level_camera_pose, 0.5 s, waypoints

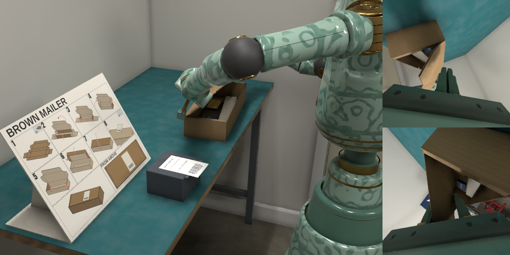R 145 564 1653, -67 39 -63, 64 73 -23, 38. L 7 526 1332, -2 50 87, -78 -55 30, 2. Base. Camera 688, 0 43 90, 100 -1 0
R536641663433539437564573477038 L502632583498550587422445530002 B500500500

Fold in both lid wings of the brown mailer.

R532636664447547429580555477036 L491629567501554584405476517021
